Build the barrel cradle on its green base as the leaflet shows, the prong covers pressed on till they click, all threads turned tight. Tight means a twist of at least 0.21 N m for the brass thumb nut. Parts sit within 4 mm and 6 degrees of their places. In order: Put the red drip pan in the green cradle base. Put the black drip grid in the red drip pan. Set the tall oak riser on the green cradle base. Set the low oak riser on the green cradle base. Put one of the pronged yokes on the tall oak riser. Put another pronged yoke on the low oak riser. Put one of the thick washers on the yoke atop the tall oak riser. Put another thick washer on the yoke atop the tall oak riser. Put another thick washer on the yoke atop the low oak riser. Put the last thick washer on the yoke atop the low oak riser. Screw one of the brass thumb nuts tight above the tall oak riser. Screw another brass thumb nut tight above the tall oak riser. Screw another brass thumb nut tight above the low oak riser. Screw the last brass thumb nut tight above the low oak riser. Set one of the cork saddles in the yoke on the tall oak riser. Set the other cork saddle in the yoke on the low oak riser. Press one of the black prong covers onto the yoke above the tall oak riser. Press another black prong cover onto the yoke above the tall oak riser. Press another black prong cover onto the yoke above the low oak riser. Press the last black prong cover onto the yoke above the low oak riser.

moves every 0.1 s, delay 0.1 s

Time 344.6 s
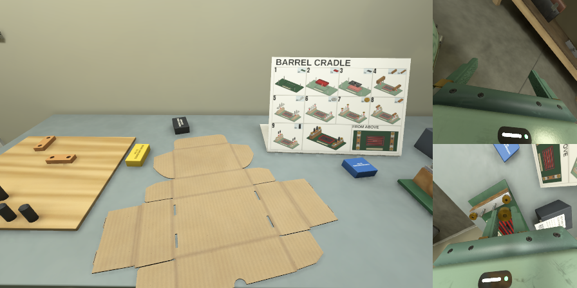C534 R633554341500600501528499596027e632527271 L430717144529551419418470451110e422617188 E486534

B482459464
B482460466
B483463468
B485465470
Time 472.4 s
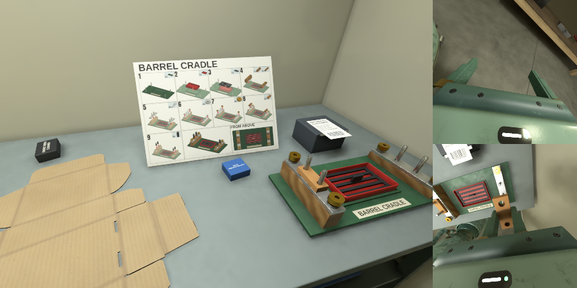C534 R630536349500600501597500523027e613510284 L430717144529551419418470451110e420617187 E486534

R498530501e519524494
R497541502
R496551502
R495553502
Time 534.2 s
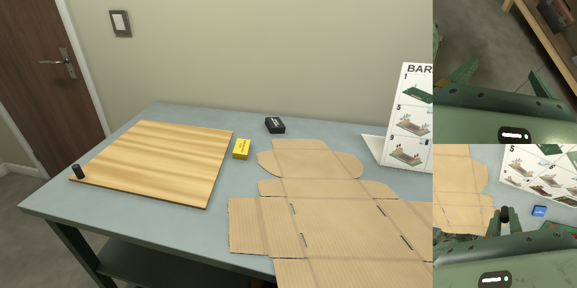C534 R629542354500600501597500525017e612514288 L430717144529551419418470451110e420617188 E486534

B488442451
B488443451
B488444451
B488445452
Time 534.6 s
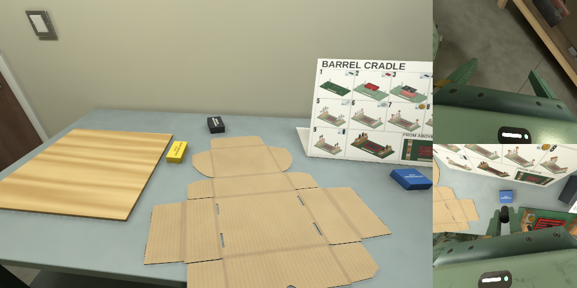C534 R629542354500600501597500525017e612514288 L430717144529551419418470451110e420617188 E486534

B489446454
B490448456
B490450458
B491453460
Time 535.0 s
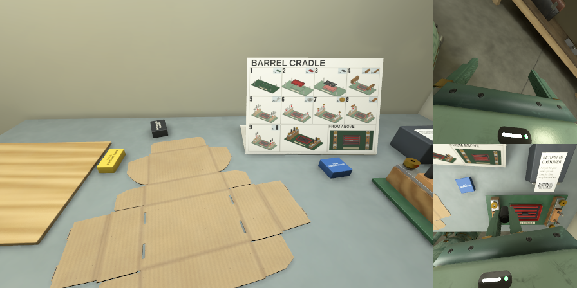C534 R629542354500600501597500525017e612514288 L430717144529551419418469451110e420617187 E486534

B491456462
B492459464
B493462467
B494465471
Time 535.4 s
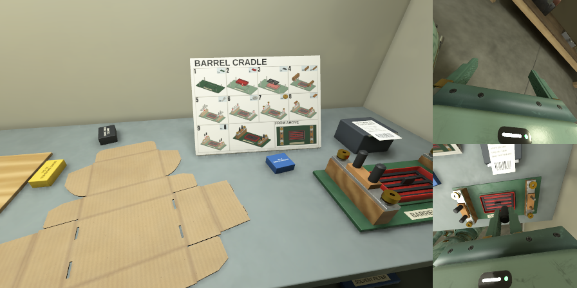C534 R629542354500600501597500525017e612514288 L430717144529551419418469451110e420617188 E486534

B494468474
B495472477
B496477480
B496481484
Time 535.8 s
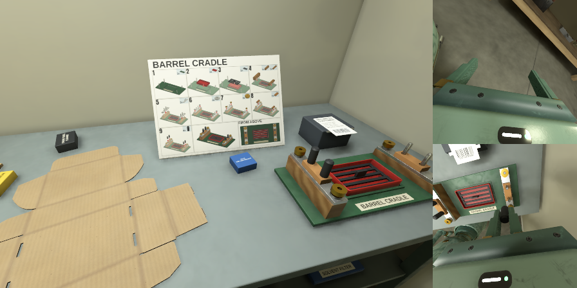C534 R629543354500600501597500525017e611514288 L430717144529551419418469451110e420617188 E486534

B497485487
B498490491
B499494495
hold
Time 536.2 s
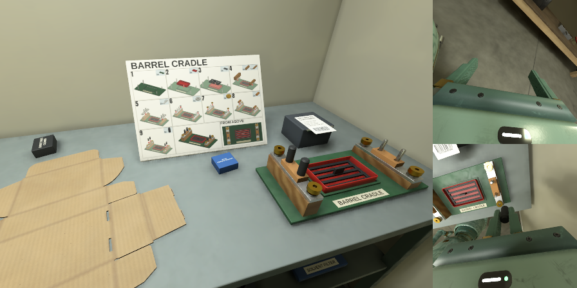C534 R629543354500600501597500525017e612514288 L430717144529551419418469451110e420617188 E486534

hold
hold
R497507499
R494517498
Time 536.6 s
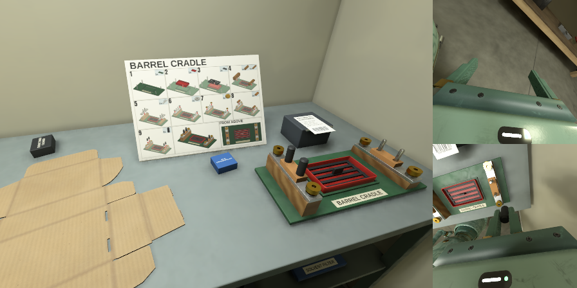C534 R629543354500600501597500525017e613515288 L431718144530551419418470451110e420617188 E486534

R490532498500499500500
R486543497
R484545497500499501500
R485540497499499501500
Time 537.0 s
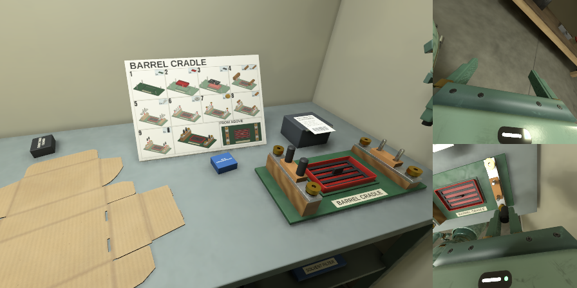C534 R623560353500600501597499526017e621525283 L430718144529551419418470451110e420617188 E486534

R490529497
R494518498
R497508499
hold
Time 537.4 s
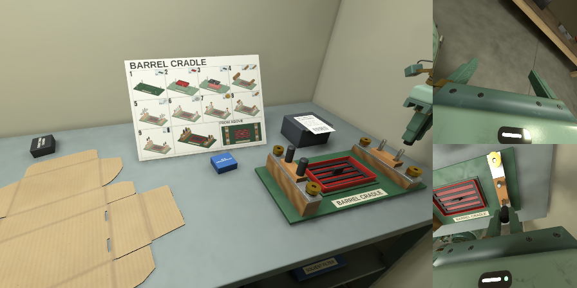C534 R620569353500600500596500526017e623529282 L430718144529551419418470451110e420617188 E486534

hold
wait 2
R500500500
R499503500
R499505500
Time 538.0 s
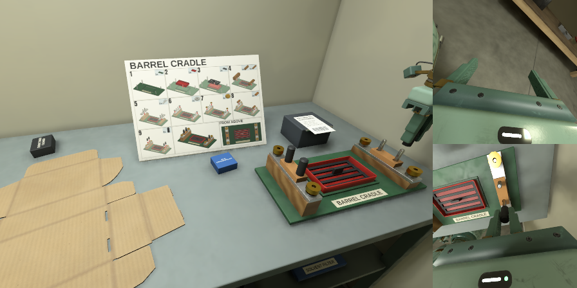C534 R620569353500600500597500526017e623530282 L430718144529551419418470451110e420617188 E486534

R499506499
R499505499
R500505500
R500505500
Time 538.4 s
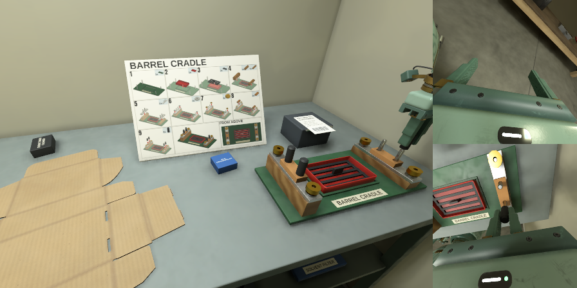C534 R620572353500600500596500526017e624531282 L430718144529551419418470451110e420617188 E486534

R500506500
R500506499
R500506499
R500506500
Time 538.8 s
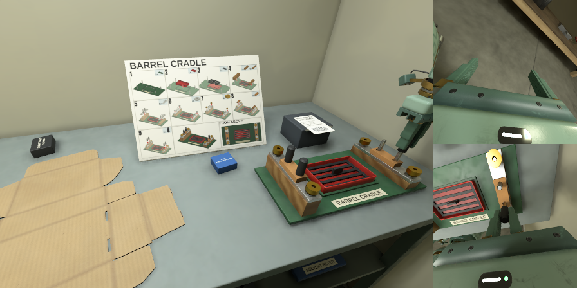C534 R620574353500600500597500526017e624532282 L430718144529551419418470451110e420617188 E486534

R500505500
R500505500
R499506500
R499506500
